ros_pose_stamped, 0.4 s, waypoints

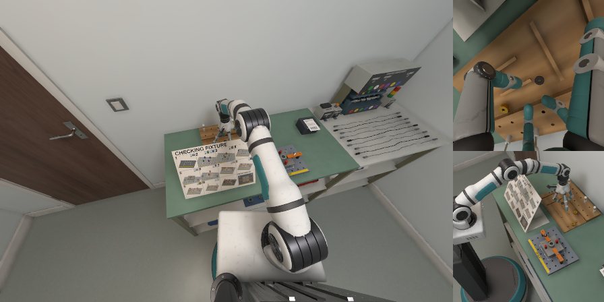R 711 180 64, -7 -12 -99, 95 30 -10, 44, tips 0 -30 134, 113 -37 129, 18 26 134, -17 24 133, -112 -37 129. Base. Camera 17 189 860, 59 0 -81, 0 -100 0
pose: {position: {x: 0.7111, y: 0.1798, z: 0.0636}, orientation: {x: 0.589, y: 0.805, z: -0.068, w: 0.005}}
gripper: {position: 0.0445}
thumb: {thumb_x: 0.0000, thumb_y: -0.0301, thumb_z: 0.1335}
index: {index_x: 0.1129, index_y: -0.0367, index_z: 0.1291}
middle: {middle_x: 0.0185, middle_y: 0.0257, middle_z: 0.1340}
ring: {ring_x: -0.0169, ring_y: 0.0235, ring_z: 0.1331}
little: {little_x: -0.1125, little_y: -0.0368, little_z: 0.1295}
base: {forward: 0.0000, left: 0.0000, turn_left: 0.000}

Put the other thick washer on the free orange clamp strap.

pose: {position: {x: 0.7198, y: 0.1933, z: 0.0338}, orientation: {x: 0.619, y: 0.785, z: -0.002, w: -0.003}}
gripper: {position: 0.0355}
thumb: {thumb_x: 0.0000, thumb_y: -0.0304, thumb_z: 0.1350}
index: {index_x: 0.1128, index_y: -0.0367, index_z: 0.1292}
middle: {middle_x: 0.0141, middle_y: 0.0189, middle_z: 0.1309}
ring: {ring_x: -0.0130, ring_y: 0.0189, ring_z: 0.1309}
little: {little_x: -0.1125, little_y: -0.0368, little_z: 0.1297}
